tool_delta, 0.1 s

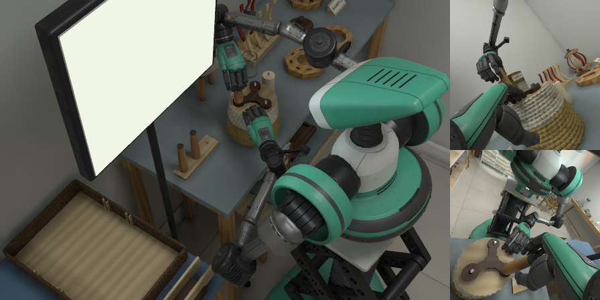R -14 1261 1275, 0 100 0, 38 -1 -92, 36, tips 15 21 124, 21 72 125, 4 72 125, -13 73 122, -27 75 110. L 54 1391 1207, -17 65 74, 23 75 -61, 78, tips 15 0 124, 21 -93 125, 4 -94 125, -13 -94 121, -28 -95 107. Base. Camera 1506, -3 78 62, 100 4 0

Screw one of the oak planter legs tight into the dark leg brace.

R502498500500500501481t500512500i500488500m500489500r500488500l500489500 L498505503498500499486t500500501i500502500m500515499r500500500
